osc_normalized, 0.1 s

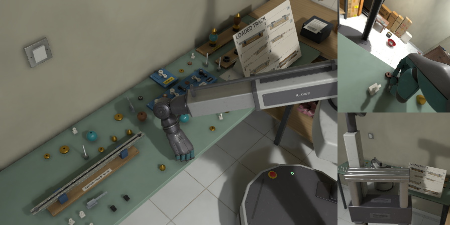R 565 255 -1, -1 -1 -100, -87 49 0, 0, tips 17 38 104, 20 55 103, 6 37 87, -8 32 78, -18 32 70. Base. Camera 292 1058 1203, 26 -62 -74, -92 -39 0

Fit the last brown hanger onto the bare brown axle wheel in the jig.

[-0.001, 0.000, 0.012, 0.000, 0.000, 0.000, 1.00, 0.000, 0.000, 0.000, 0.000, 0.000, 0.000, 0.000, 0.000, 0.000, 0.000, 0.000, 0.000, 0.001, -0.004, -0.006, 0.000, 0.000, 0.000]
